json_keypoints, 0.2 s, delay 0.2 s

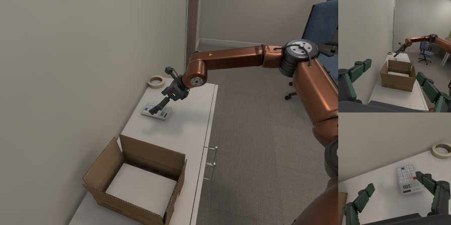R 698 -555 127, 66 -10 -74, -12 -99 2, 130. L 681 114 372, 4 -97 -22, -98 1 -21, 138. Camera 441 138 751, 20 -70 -68, -97 -26 -2
{"right": {"points": [618.0, -543.4, 216.2, 706.4, -480.3, 125.5, 689.0, -629.4, 129.1]}, "left": {"points": [675.8, 230.7, 398.2, 603.4, 114.3, 355.3, 758.0, 113.3, 388.1]}}

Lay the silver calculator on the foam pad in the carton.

{"right": {"points": [638.9, -604.1, 148.2, 728.0, -539.7, 59.0, 709.0, -688.6, 58.9]}, "left": {"points": [676.0, 230.8, 398.2, 603.5, 114.4, 355.3, 758.0, 113.3, 388.1]}}
